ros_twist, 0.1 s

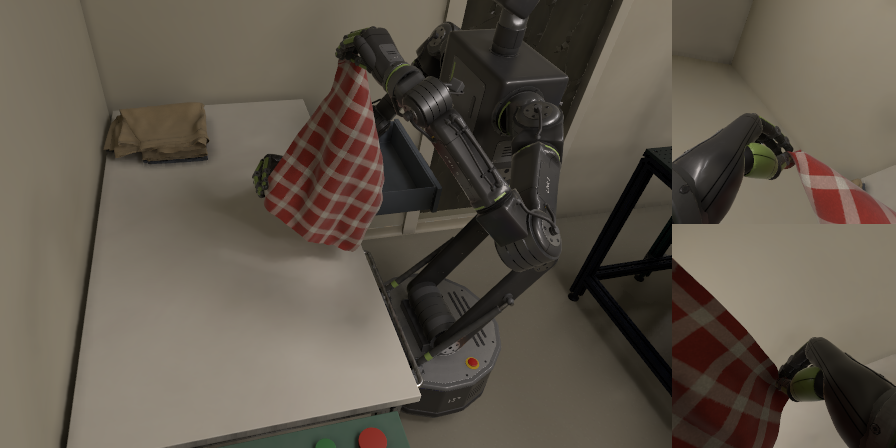R 592 66 1017, 45 89 -9, 81 -35 47, 0, tips 14 43 124, 19 54 126, 4 52 125, -13 47 122, -28 49 109. L 424 106 1339, 34 -78 -52, -7 53 -84, 0, tips 15 -47 122, 23 -57 125, 4 -51 123, -13 -51 122, -28 -53 109. Base. Camera 737 1011 1759, -24 -71 -66, -96 26 6

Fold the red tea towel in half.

right_twist: {linear: {x: 0.000, y: 0.000, z: 0.000}, angular: {x: 0.00, y: 0.00, z: 0.00}}
right_gripper: {position: 0.000}
right_thumb: {thumb_x: 0.000, thumb_y: 0.000, thumb_z: 0.000}
right_index: {index_x: 0.000, index_y: 0.000, index_z: 0.000}
right_middle: {middle_x: 0.000, middle_y: 0.000, middle_z: 0.000}
right_ring: {ring_x: 0.000, ring_y: 0.000, ring_z: 0.000}
right_little: {little_x: 0.000, little_y: 0.000, little_z: 0.000}
left_twist: {linear: {x: 0.000, y: 0.000, z: 0.000}, angular: {x: 0.00, y: 0.00, z: 0.00}}
left_gripper: {position: 0.000}
left_thumb: {thumb_x: 0.000, thumb_y: 0.000, thumb_z: 0.000}
left_index: {index_x: 0.000, index_y: 0.000, index_z: 0.000}
left_middle: {middle_x: 0.000, middle_y: 0.000, middle_z: 0.000}
left_ring: {ring_x: 0.000, ring_y: 0.000, ring_z: 0.000}
left_little: {little_x: 0.000, little_y: 0.000, little_z: 0.000}
cmd_vel: {linear: {x: 0.000, y: 0.000}, angular: {z: 0.00}}
